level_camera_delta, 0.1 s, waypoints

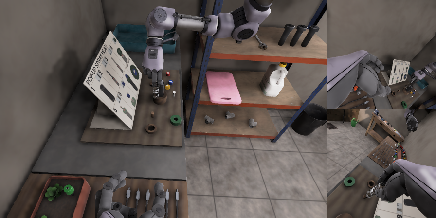R -6 493 620, 0 100 0, -4 0 -100, 16, tips 15 31 124, 22 60 125, 5 63 125, -12 43 56, -28 40 51. L -29 333 128, 19 42 89, 98 0 -21, 52, tips 15 -14 125, 23 -80 126, 5 -81 125, -11 -40 66, -27 -37 60. Base. Camera 1563, 3 73 68, 100 -4 0

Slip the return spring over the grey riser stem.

R506485540500501500486t501510497i500495498m500494498r500500500l500500500 L500500500499500500501t500501500i500500500m500500500r500500500l500500500 B500500500
